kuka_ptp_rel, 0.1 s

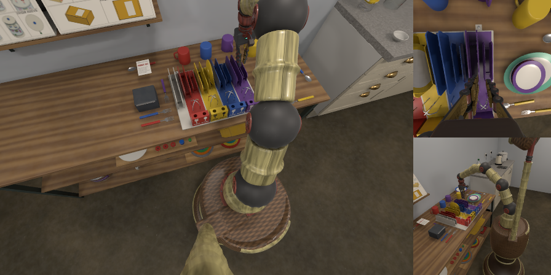R joints 28 29 21 70 -6 59 -15, 630 -340 151, -4 -8 -100, -17 -98 8, 18. Torso joints 129. Base. Camera 32 162 837, 36 -17 -92, -44 -90 0

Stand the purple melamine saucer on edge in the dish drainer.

PTP_REL {A1 0.56, A2 -0.52, A3 0.98, A4 0.80, A5 -4.50, A6 -2.16, A7 2.51}
